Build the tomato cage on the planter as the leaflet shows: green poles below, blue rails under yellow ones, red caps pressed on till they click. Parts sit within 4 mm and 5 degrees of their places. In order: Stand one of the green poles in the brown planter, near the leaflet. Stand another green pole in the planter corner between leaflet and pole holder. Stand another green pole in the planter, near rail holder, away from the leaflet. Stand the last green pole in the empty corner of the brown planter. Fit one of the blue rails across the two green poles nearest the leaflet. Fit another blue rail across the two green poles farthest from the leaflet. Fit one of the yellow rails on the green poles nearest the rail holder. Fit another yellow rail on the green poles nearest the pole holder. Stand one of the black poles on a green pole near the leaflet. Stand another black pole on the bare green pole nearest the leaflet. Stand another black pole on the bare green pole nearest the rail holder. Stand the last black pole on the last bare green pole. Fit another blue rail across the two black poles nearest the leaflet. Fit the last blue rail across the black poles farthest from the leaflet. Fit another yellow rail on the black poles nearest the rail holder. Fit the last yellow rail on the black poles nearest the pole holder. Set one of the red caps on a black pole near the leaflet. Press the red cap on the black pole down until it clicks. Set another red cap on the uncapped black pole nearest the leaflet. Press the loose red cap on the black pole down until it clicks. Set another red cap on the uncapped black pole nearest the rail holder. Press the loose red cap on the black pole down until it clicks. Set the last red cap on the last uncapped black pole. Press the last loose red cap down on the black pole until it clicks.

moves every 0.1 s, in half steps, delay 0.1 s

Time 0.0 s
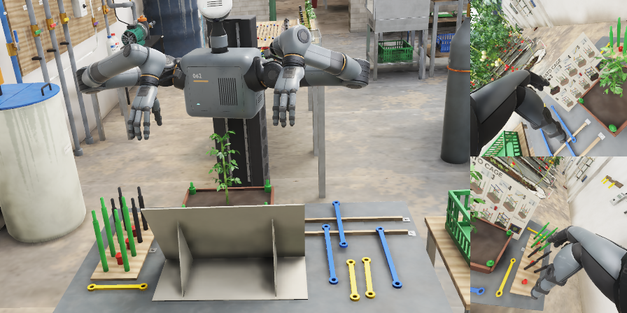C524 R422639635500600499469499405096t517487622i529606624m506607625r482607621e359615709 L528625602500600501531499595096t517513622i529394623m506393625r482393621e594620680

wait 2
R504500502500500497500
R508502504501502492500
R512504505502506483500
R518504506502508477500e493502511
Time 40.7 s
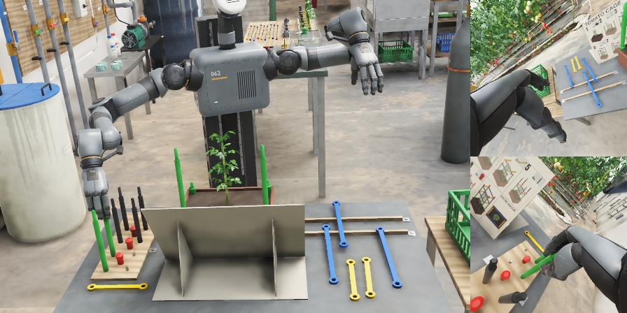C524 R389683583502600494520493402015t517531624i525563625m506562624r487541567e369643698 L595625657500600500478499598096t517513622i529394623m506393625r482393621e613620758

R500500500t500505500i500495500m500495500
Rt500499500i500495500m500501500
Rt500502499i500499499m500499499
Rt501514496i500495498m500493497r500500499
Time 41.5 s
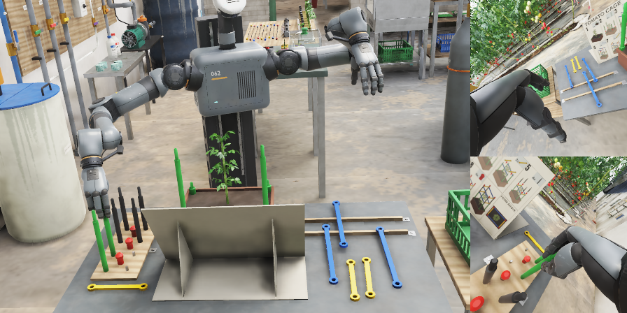C524 R389683583502600494520493402006t517535623i524558625m506558625r487541564e369643698 L595625657500600500478499598096t517513622i529394623m506393625r482393621e613620758

R500460500t502523491m500487494
R500472500r500500497
Rt503524490i499488495
R500500500t503525490m500487493r500500497
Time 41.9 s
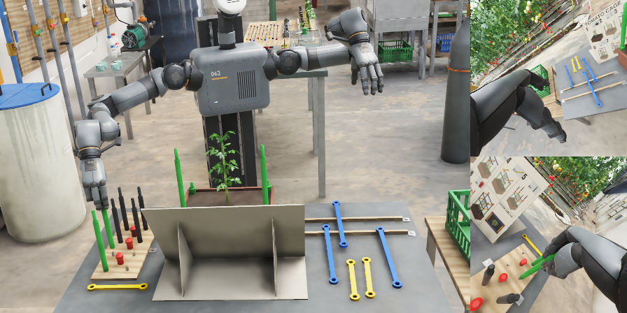C524 R389676583502600493520493402006t517535623i524557624m506558625r487541561e369640698 L595625657500600500478499598096t517513622i529394623m506393625r482393621e613620758

Ri499487495m500486493
R500496500t503526489r500501498
R501480502e496482498
R501460502t503527488i499486494r500501499e496478495
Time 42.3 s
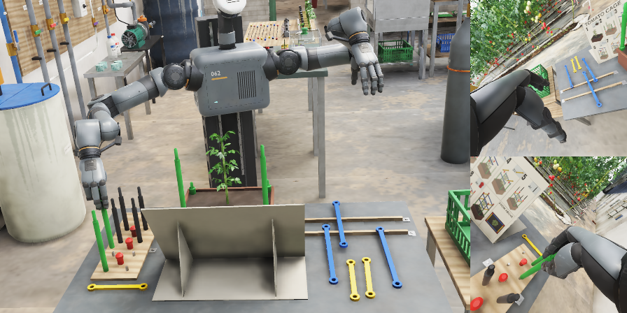C524 R389675583502600494520493402006t517535623i524557624m506558625r487541558e369640698 L595625657500600500478499598096t517513622i529394623m506393625r482393621e613620758

R503438503500498500500t504528488m500485492r500501499e498476494
R505422503500496500500r500501499e498470494
R513408510500494500500t504529487i499485494
R521404519m500484492
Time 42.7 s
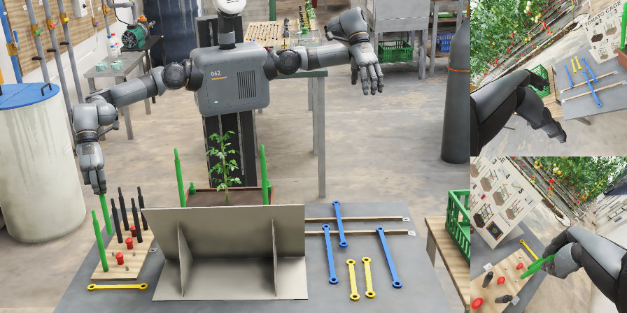C524 R390661584502600493522493403006t517535623i524557624m506558624r486542557e368634697 L595625657500600500478499598096t517513622i529394623m506393625r482393621e613620758

R532404526500496500500t504530486
R542412535500496500500
R554422546500494500500
R563436554
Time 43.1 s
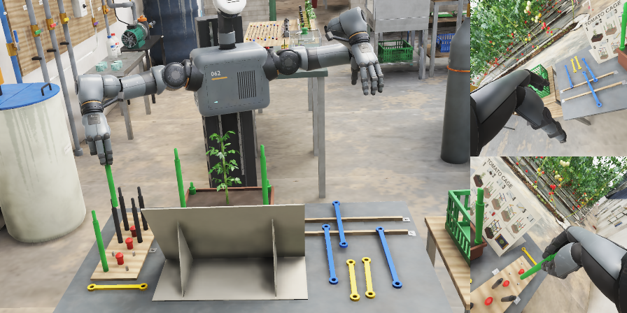C524 R398641590502600493525493404005t517536623i524557624m506558625r486543556e367627697 L595625657500600501478499598096t517513622i529394623m506393625r482393621e613620758

R570452559502496499500
R576466564502494499500
R579478567500494500500
R580486569500494500500
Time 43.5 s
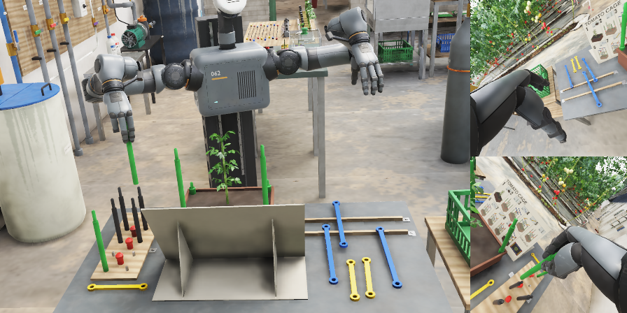C524 R414631603502600493529493405005t517536623i524557624m506558625r486543556e365622701 L595625657500600501478499598096t517513622i529394623m506393625r482393621e613620758

R580492569
R580494566502496499500
R583494563502494499500
R586492561500494500500
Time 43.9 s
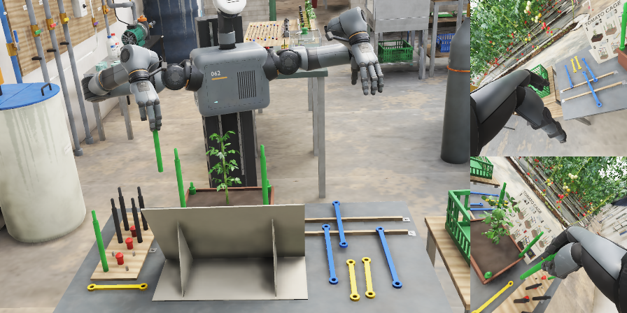C524 R432629618502600493532492406005t517536623i524557624m506558625r486543556e364622703 L595625657500600501478499598096t517513622i529394623m506393625r482393621e613620758

R590492556500496500500e506450492
R590494550502496499500e513442484
R588494541502496499500e523482453
R588492531499496498500e537516423
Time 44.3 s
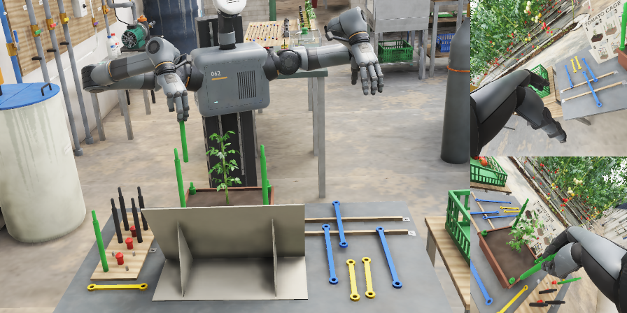C524 R451627630502600493536493407005t517536623i524557624m506558625r486543556e366613700 L595625658500600500478499598096t517513622i529394623m506393625r482393621e613620758

R593492519499494498500
R601490513499494498500
R606490503499494498500
R607490492e592502411
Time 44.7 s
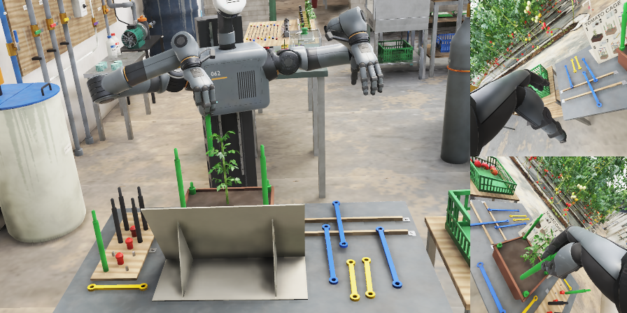C524 R473626633503600493539492408005t517536623i524557624m506558625r486543556e377617681 L595625657500600501478499598096t517513622i529394623m506393625r482393621e613620758

R603490480500496500500e591486428
R601492474499494498500
R599496473499494498500
R600500470499494498500
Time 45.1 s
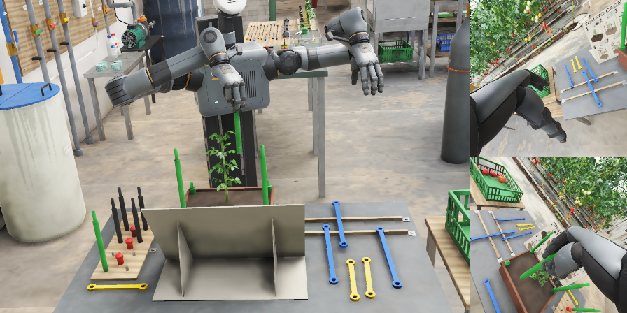C524 R495624629503600493542492410005t517536623i524557624m506558625r486543556e397616664 L595625657500600500478499598096t517513622i529394623m506393625r482393621e613620758

R586514473
R566530479497496497500
R535540486
R511542494
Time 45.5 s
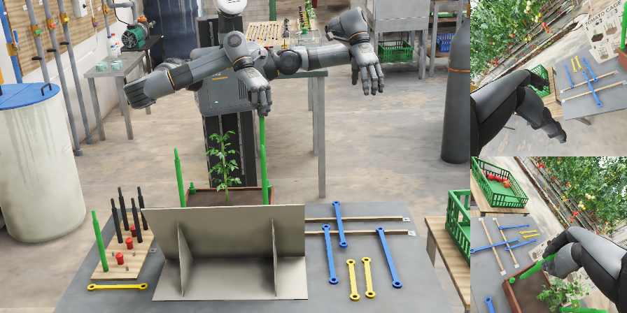C524 R513628624503600492545492411005t517536623i524557624m506558625r486543556e414616657 L596625657500600500478499598096t517513622i529394623m506393625r482393621e613620758

R499530498
hold
hold
Rt504529487i499484493m500483491
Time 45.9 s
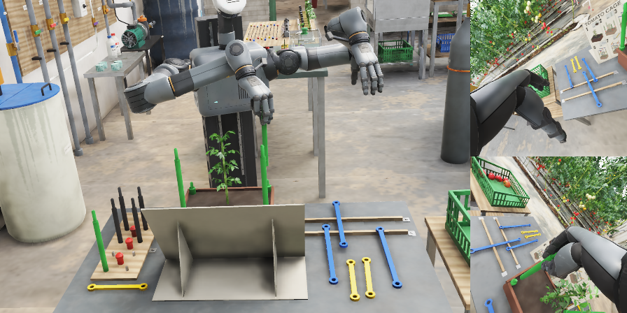C524 R513634623504600492545491411005t517536623i524557624m506558625r486543556e414620656 L595625657500600500478499598096t517513622i529394623m506393625r482393621e613620758

hold
hold
R498522501
R497544503500500497500
R497550503e484522506
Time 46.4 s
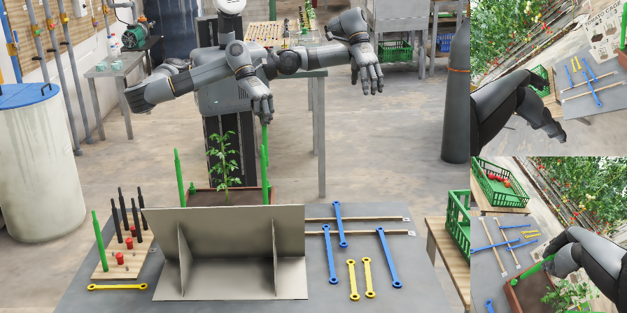C524 R513635624504600492545491411005t517536623i524557624m506558625r486543556e413621657 L595625657500600500478499598096t517513622i529394623m506393625r482393621e613620758

R498542501e488516505
R500530500e494508502
R500522500e498510501
R500516500e498510501
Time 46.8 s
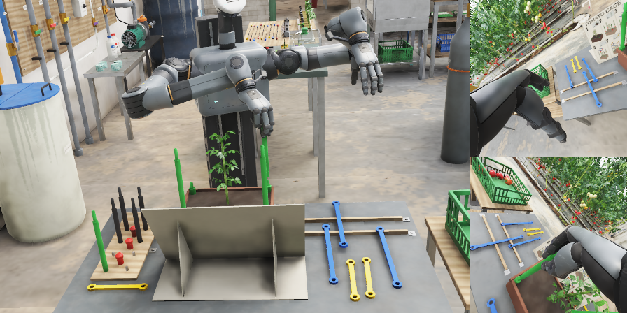C524 R513645624505600492545490411005t517536623i524557624m506558625r486543556e411625658 L595625657500600500478499598096t517513622i529394623m506393625r482393621e613620758

R501514502
R498516501
R498518501
R500522500
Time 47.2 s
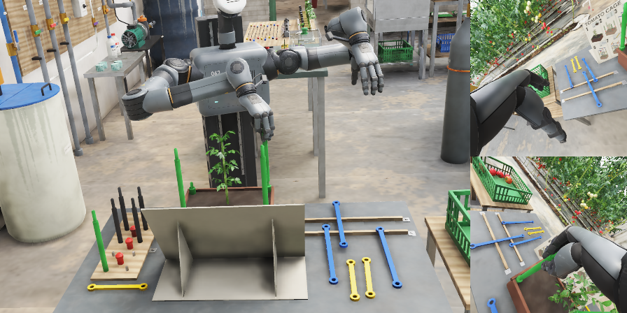C524 R513648624506600492545490411005t517536623i524557624m506558625r486543556e410627658 L595625657500600500478499598096t517513622i529394623m506393625r482393621e613620758

R500522500
R500514500
hold
hold
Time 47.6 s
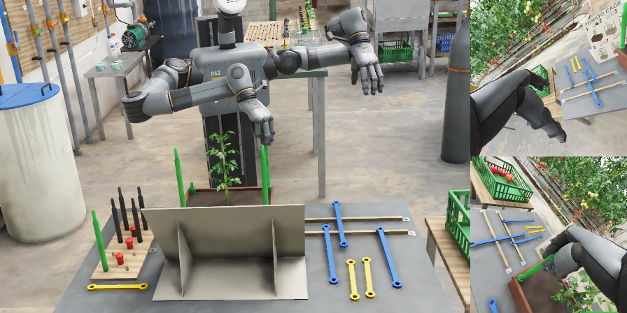C524 R513652624506600492545490411005t517536623i524557624m506558625r486543556e410629658 L595625657500600500478499598096t517513622i529394623m506393625r482393621e613620758

hold
Rt503522491i499488495m500487493
Rt501508498i500496499m500495498
Rt500499500i500501500m500501500
Rt500499500i500501500
Rt500499500i500502500m500502500
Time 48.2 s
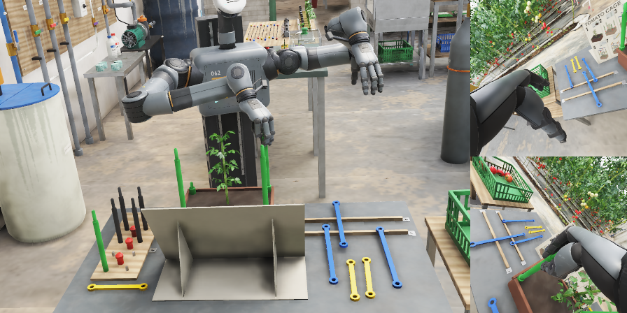C524 R513652624506600492545490411009t517534624i524558625m506559625r486543556e410629658 L595625658500600500478499598096t517513622i529394623m506393625r482393621e613620758

Rt500498500i500502500m500502500
Rt500495500i501506500m500506500r500499502
Rt500490500i501511500m500511500r500499505
Rt500492500i501509500m500508500r500499505
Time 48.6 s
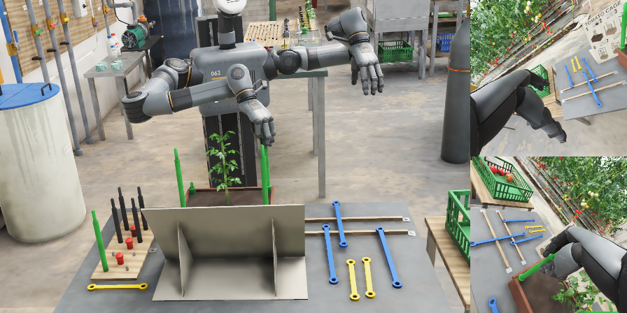C524 R513652624505600492545490411017t517530624i525562625m506564625r487542558e410629658 L595625657499600500478499598096t517513622i529394623m506393625r482393621e613620758

Rr500499506
Rt500499500i500501500r500499505
Rr500499504
hold
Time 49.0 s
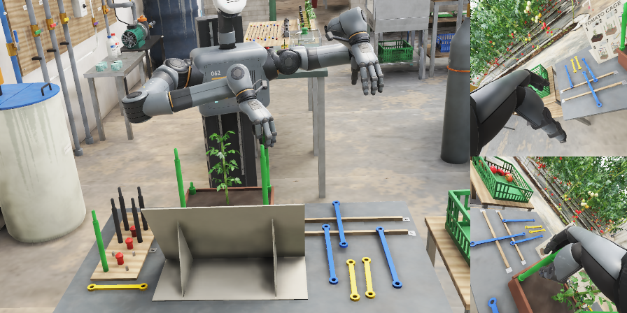C524 R513652624505600492545490411030t517524624i526570625m506570625r487540565e410629658 L595625657500600500478499598096t517513622i529394623m506393625r482393621e613620758

Rr500500501
R500498500r500500501
hold
R500494500
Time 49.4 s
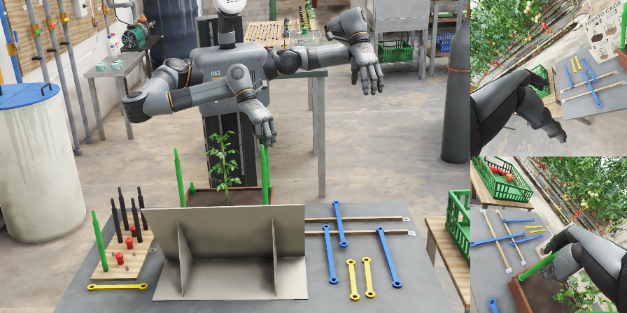C524 R513652624505600492545490411029t517524624i526569625m506570625r487540566e410629658 L595625657500600500478499598096t517513622i529394623m506393625r482393621e613620758

R500474500
R500450500
R500426500
R496410498e511452494
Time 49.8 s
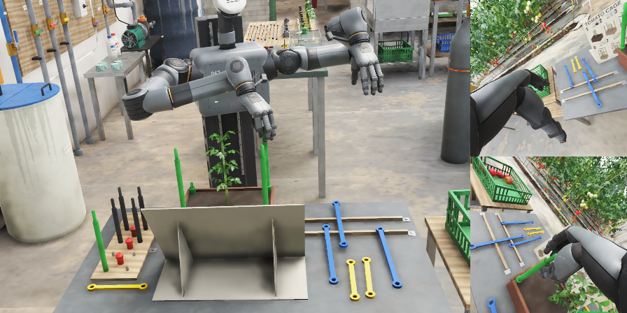C524 R513645624506600492545490411029t517524624i526569625m506570625r487540567e411626658 L595625657500600500478499598096t517513622i529394623m506393625r482393621e613620758

R475406489500502503500
R453416477501506502500
R430440465500506500500
R411460454500506500500
